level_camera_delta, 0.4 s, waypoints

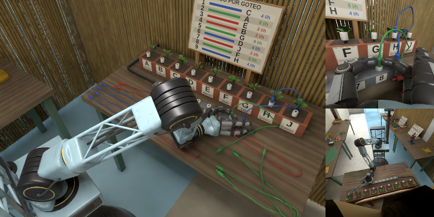R 275 891 804, 89 1 45, 45 0 -89, 5, tips 0 -16 158, 30 103 174, 0 12 160, -30 94 176. Base. Camera 953, -5 72 69, 100 6 0

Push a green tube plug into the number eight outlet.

R496501498500500500503t500498500i500500500m500502500r500500500 B500500500
